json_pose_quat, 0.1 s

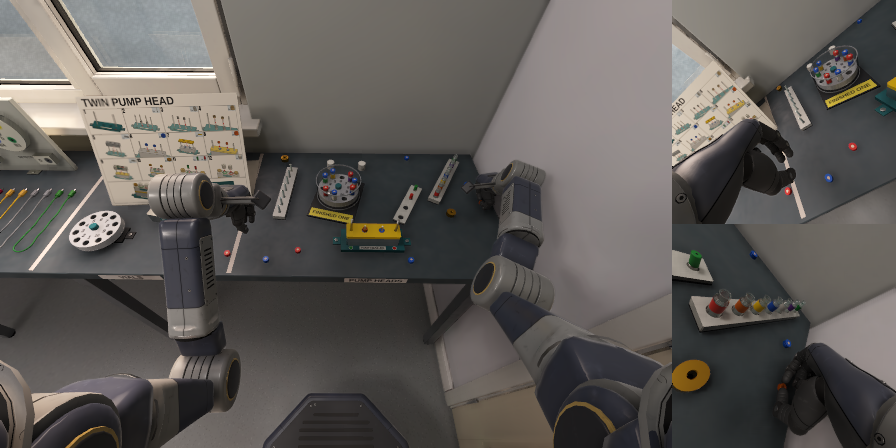R 687 -446 2, 0 -21 -98, 100 -2 0, 1, tips 17 33 107, 18 56 108, 7 43 74, -10 40 66, -21 39 60. L 502 206 134, -1 0 -100, -100 0 1, 14, tips 15 -32 125, 24 -61 126, 6 -62 126, -10 -40 66, -21 -39 59. Base. Head 0 52. Camera 109 -1 636, 61 0 -79, 0 -100 0
{"right": {"position": [0.687, -0.446, 0.002], "rotation": [0.074, 0.709, 0.697, -0.073], "gripper": 0.001, "thumb": [0.017, 0.033, 0.107], "index": [0.018, 0.056, 0.108], "middle": [0.007, 0.043, 0.074], "ring": [-0.010, 0.040, 0.066], "little": [-0.021, 0.039, 0.060]}, "left": {"position": [0.502, 0.206, 0.134], "rotation": [0.002, 0.707, -0.708, -0.002], "gripper": 0.014, "thumb": [0.015, -0.032, 0.125], "index": [0.024, -0.061, 0.126], "middle": [0.006, -0.062, 0.126], "ring": [-0.010, -0.040, 0.066], "little": [-0.021, -0.039, 0.059]}, "base": [0.000, 0.000, 0.000], "head": [0.001, 0.907]}

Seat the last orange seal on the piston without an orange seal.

{"right": {"position": [0.687, -0.446, 0.001], "gripper": 0.000, "thumb": [0.018, 0.036, 0.105], "index": [0.019, 0.054, 0.106], "middle": [0.007, 0.043, 0.071], "ring": [-0.010, 0.040, 0.063], "little": [-0.020, 0.039, 0.057]}, "left": {"thumb": [0.015, -0.033, 0.125], "index": [0.024, -0.062, 0.126], "middle": [0.006, -0.061, 0.126]}}
